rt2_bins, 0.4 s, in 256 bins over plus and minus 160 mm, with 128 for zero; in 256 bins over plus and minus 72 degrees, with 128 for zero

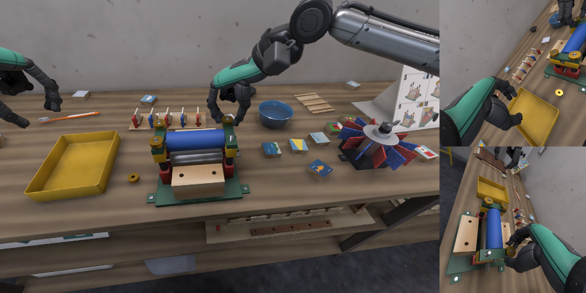R 485 -72 149, 0 1 -100, 53 85 1, 22, tips 15 28 125, 24 65 125, 7 66 126, -10 40 66, -22 38 59. L 472 280 197, -1 1 -100, -91 42 1, 37, tips 15 -20 124, 24 -72 125, 6 -73 125, -10 -40 66, -22 -39 60. Base. Head -7 36. Camera 163 -10 392, 69 -10 -71, -12 -99 2

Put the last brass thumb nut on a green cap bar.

0 128 128 128 128 128 128 249 131 151 117 126 116 123 127 115 122 128 128 126 129 129 126 128 128 128 128 128 128 156 128 128 128 128 128 128 128 128 128 128 128 128 128 128 128 128 128 128 128 128
